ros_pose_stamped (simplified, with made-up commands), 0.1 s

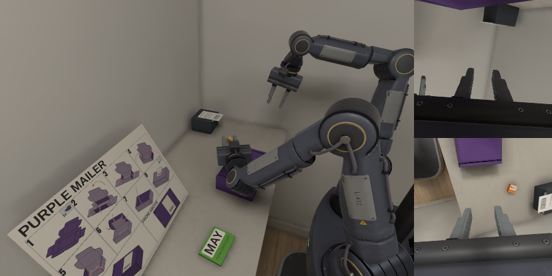R 423 -211 259, 21 1 -98, 98 3 21, 38. L 525 -19 164, 54 -84 -2, 84 54 -4, 30. Base. Camera 261 641 628, 40 -74 -54, -88 -48 0
right_pose: {position: {x: 0.4225, y: -0.2108, z: 0.2589}, orientation: {x: 0.693, y: 0.714, z: 0.076, w: 0.072}}
right_gripper: {position: 0.0377}
left_pose: {position: {x: 0.5252, y: -0.0189, z: 0.1640}, orientation: {x: 0.327, y: 0.633, z: -0.349, w: 0.609}}
left_gripper: {position: 0.0300}
base: {forward: 0.0000, left: 0.0000, turn_left: 0.000}

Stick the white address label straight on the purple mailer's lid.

right_pose: {position: {x: 0.4213, y: -0.2133, z: 0.2608}, orientation: {x: 0.693, y: 0.713, z: 0.074, w: 0.074}}
left_pose: {position: {x: 0.5585, y: -0.0743, z: 0.1673}, orientation: {x: 0.195, y: 0.690, z: -0.417, w: 0.559}}
